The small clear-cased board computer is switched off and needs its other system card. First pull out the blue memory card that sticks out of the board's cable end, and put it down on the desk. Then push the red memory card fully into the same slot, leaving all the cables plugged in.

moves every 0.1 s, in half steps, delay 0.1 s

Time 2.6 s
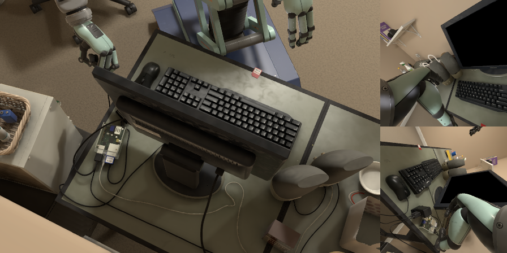C570 R434767381474580446591502459017t516523606i517568608m506543574r490540566e409766485 L554725394500600499467500594096t515512623i521394624m504394625r487393622e618691455

R492548424485484513500t501505499i501495498m500500498r500500498
R498548414486488509500t500502500i500501500m500500501r500499500
R500548416488492507500t500502500i500498500m500501500r500500499
R500550426488494507500t500500501i499503501m500500501r500500501
R499548440488496509500
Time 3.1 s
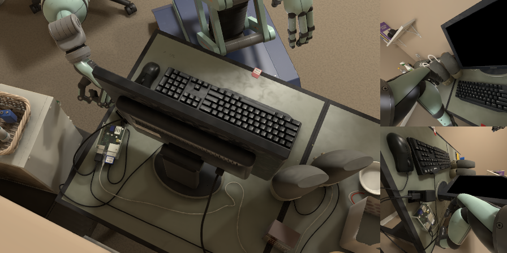C570 R433781359474570433595506470013t517527606i517566607m506544574r490540565e409764474 L554725394500600499467500594096t515512623i521394624m504394625r487393622e618691455

R498544454490496509500m500500501
R498538466492496506500
R499524480494498504500
R500508494
hold
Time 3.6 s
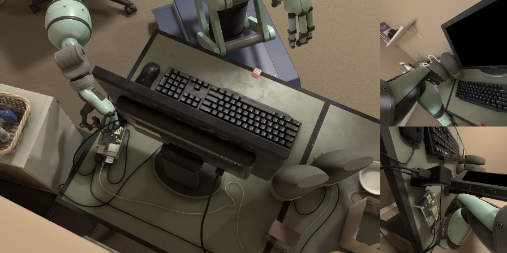C570 R432791348472564428596511473014t517527607i517568608m506543574r490540566e411764468 L554725394500600499467500594096t515512623i521394624m504394625r487393622e618691455

hold
hold
hold
hold
R500498508
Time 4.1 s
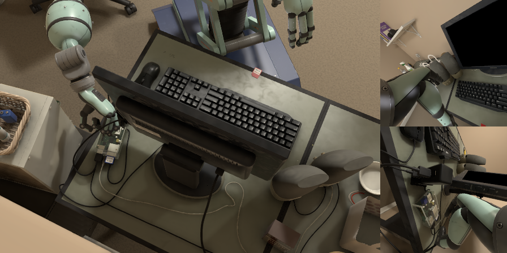C570 R432791348472564428596511473014t517527607i517568608m506543574r490540566e411764468 L554725394500600499467500594096t515512623i521394624m504394625r487393622e618691455

hold
hold
hold
R503506484498500502500
R508514464498500506500
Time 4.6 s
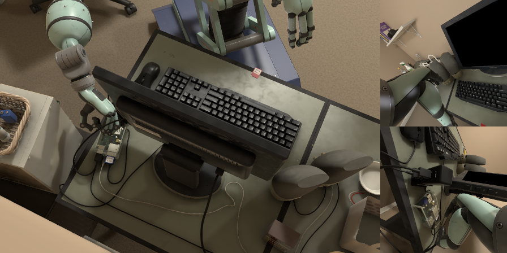C570 R433790348472564428596510473014t517527607i517568608m506543574r490540566e411764469 L554725394500600499467500594096t515512623i521394624m504394625r487393622e618691455

R513520449499498510500
R517526447499498510500
R522526453499498510500
R524524461501498510500
R522518469502498508500
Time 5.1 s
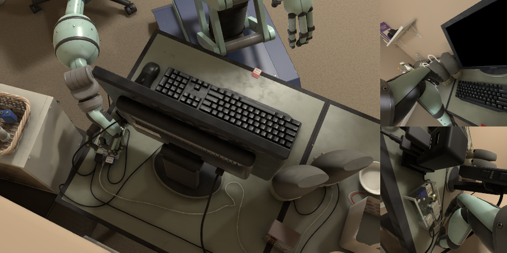C570 R437797335468561427595518474014t517527607i517568608m506543574r490540566e417764456 L554725394500600499467500594096t515512623i521394624m504394625r487393622e618691455

R517514479
R508506492500500502500
hold
hold
hold
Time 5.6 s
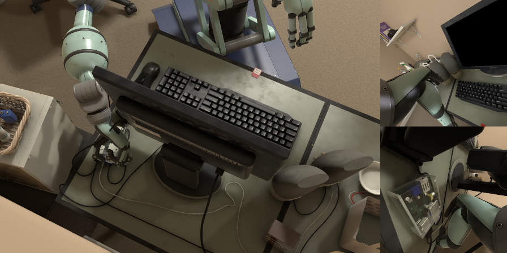C570 R440800329466560428594522475014t517527607i517568608m506543574r490540566e422766450 L554725394500600499467500594096t515512623i521394624m504394625r487393622e618691455

hold
hold
hold
hold
hold
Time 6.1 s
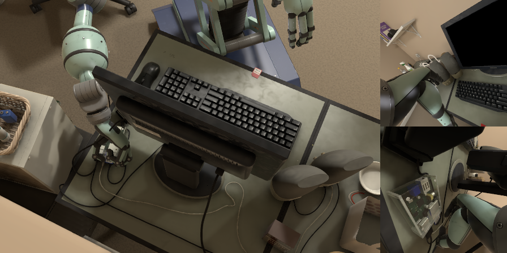C570 R440800329467560428594522475014t517527607i517568608m506543574r490540566e422766450 L554725394500600499467500594096t515512623i521394624m504394625r487393622e618691455

R496504504
R496510504
R496512504
R496512504
R498512504
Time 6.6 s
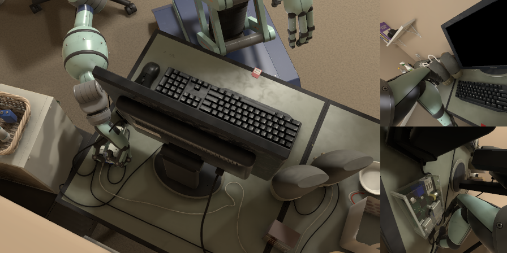C570 R440802329466560427594522475014t517527607i517568608m506543574r490540566e422767450 L554725394500600499467500594096t515512623i521394624m504394625r487393622e618691455

R498510504
hold
R498502504t500499500
Rt501499500
hold
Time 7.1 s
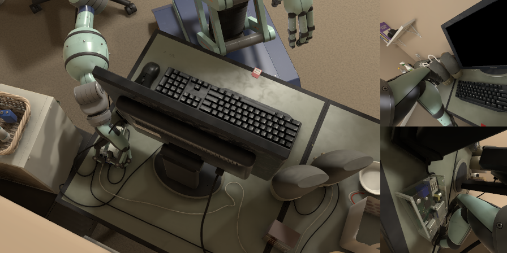C570 R440804329466560427594522475014t516527606i517568608m506543574r490540566e423767450 L554725394500600499467500594096t515512623i521394624m504394625r487393622e618691455

Rt501502500i500498500
R498502504t501505500i500495500
R500502504
Ri501495500
Rt501497500i501495500
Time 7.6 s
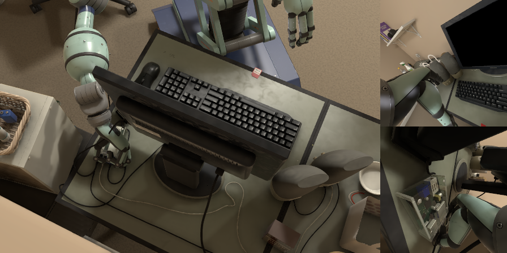C570 R440804329466560428594522475010t516529606i517565608m506543574r490540566e423768450 L554725394500600499467500594096t515512623i521394624m504394625r487393622e618691455

Rt501500499i500498499m500500499
Rt501503498i500496497m500500497r500500498
Rt502506498r500500497
Rt502504498m500500497
R498500504i500498499m500500497r500500497
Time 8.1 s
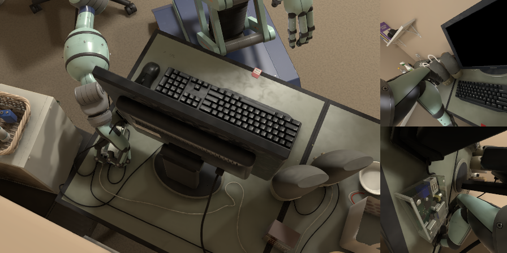C570 R440804329466560428594522475008t516530606i518562607m506544572r490540564e423768450 L554725394500600499467500594096t515512623i521394624m504394625r487393622e618691455

Ri500497499m500500497r500500497
Ri501496498m500500497
Rt501503498i501495498m500500497r500500497
Ri501494498m500500497
Rt501506498i501492498m500500497r500501497
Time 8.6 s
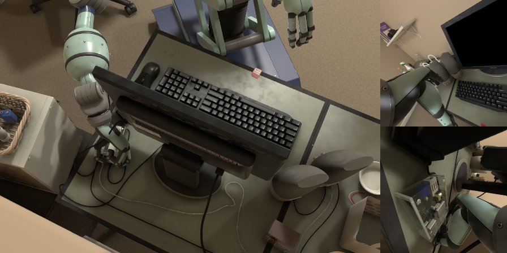C570 R440804329466560428594522475007t517531606i518563607m506544567r490540560e423768450 L554725394500600499467500594096t515512623i521394624m504394625r487393622e618691455

R500498504m500500497
R498496504m500501498r500501498
Rt502504499i501495498m500501498r500501499
R498502504t502504499m500501499r500501499
R498508504t501504499i501495498r500501499
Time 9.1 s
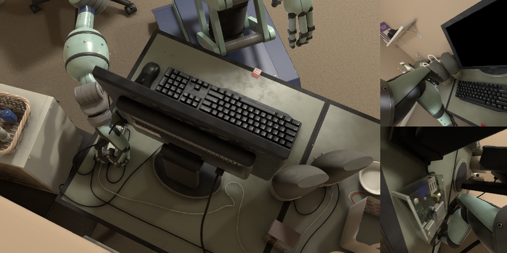C570 R440804329466560428594522475000t517536604i519556606m506545563r490542557e423768450 L554725394500600499467500594096t515512623i521394624m504394625r487393622e618691455

Rr500501499
Rt501504500i501495499
R498496504
R498492504
Rt501504499i500495498
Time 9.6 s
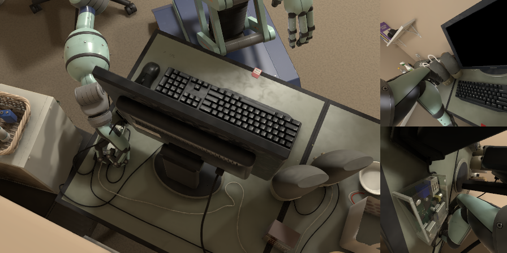C570 R440804329466560428594522475000t517539604i520553606m506545563r490543556e423768450 L554725394500600499467500594096t515512623i521394624m504394625r487393622e618691455

Ri500495498
R498502504t501504499
R498508504t501502500i501497499
R498508504t501500500i500499500r500500501
R498504504t501501500i500498500m500500501
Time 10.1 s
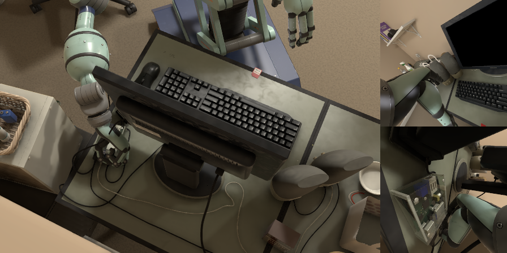C570 R440804329467560427594522475000t517540604i519552606m506545563r490543556e423768450 L554725394500600499467500594096t515512623i521394624m504394625r487393622e618691455

R498496504i500497499
R498492504t501503499i501496498
R498492504
R498496504t501501500i501498499
R498504504i500498499
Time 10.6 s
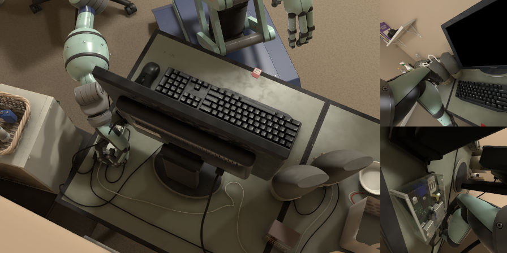C570 R440804329467560428594522475000t517540605i520552607m506545564r490543556e423767450 L554725394500600499467500594096t515512623i521394624m504394625r487393622e618691455

R498510504m500500501r500499501
R498508504m500500502
Rt501502500
R498496504t501503499i500497498m501500500
R498492504t501504499i501496498m500500499r500501499
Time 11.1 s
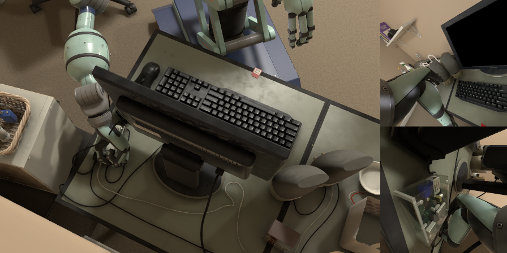C570 R440805329466560428594522475000t517540605i519552607m506545565r490542557e423768450 L554725394500600499467500594096t515512623i521394624m504394625r487393622e618691455

R498492504t501504498i501495498m500500498
R498496504t501502499i500497499
R498504504t501502500m500500501
R498510504r500499501
R498508504r500499502
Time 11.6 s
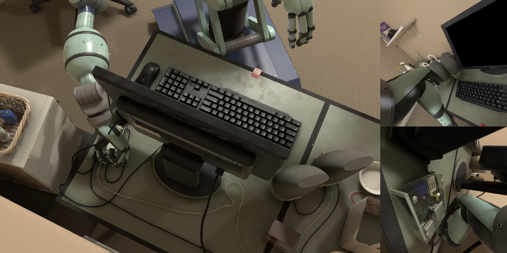C570 R440804329467560427594522475000t517540605i519552607m507545564r490543556e423768450 L554725394500600499467500594096t515512623i521394624m504394625r487393622e618691455

Rt501503499
R498496504i501496498r500501500
R498492504t502504498m500500499r500501499
R498492504t502505497i501495497r500501498
Rt501503499i500497498m500500498
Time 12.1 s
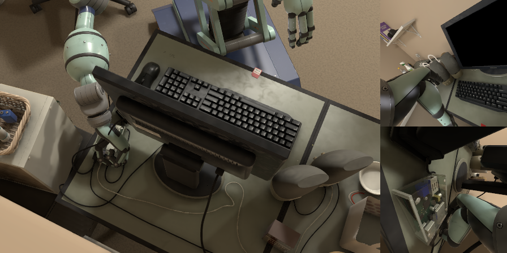C570 R440804329467560428594522475000t517540606i519551608m507545565r490543558e423767450 L554725394500600499467500594096t515512623i521394624m504394625r487393622e618691455

R498504504t501502499m499500500r500499500
R498510504m500500501r500499501
Rm500500502r500499502
Rt501503499r500500501
R498496504t502504498i501496498
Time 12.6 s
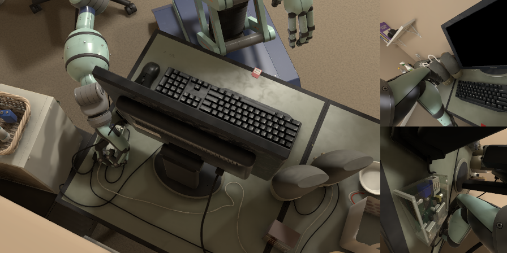C570 R440805328467560427594522475000t517540606i519551607m506544564r490542557e423768450 L554725394500600499467500594096t515512623i521394624m504394625r487393622e618691455

R498492504t502505498i501495497m500500499r500501499
R498492504m500500498r500501498
Rt501503499i500497498
R498504502t501502499i501497499m500501500r500499500
R498510502m500500501r500499501
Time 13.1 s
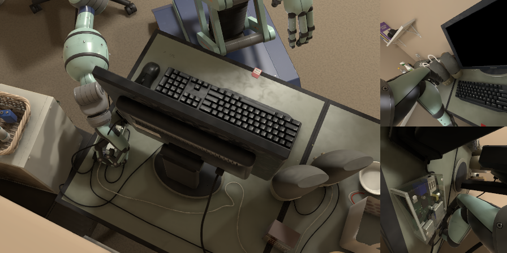C570 R440804328467560428594522475000t517540606i519551607m506544563r490543556e423767449 L554725394500600499467500594096t515512623i521394624m504394625r487393622e618691455

R500508504m500500502r500499502
Rt501503499i500497498
R498496504i500497498
R498492504t501504498i500496497m500500499r500501499
R498492504i501497498
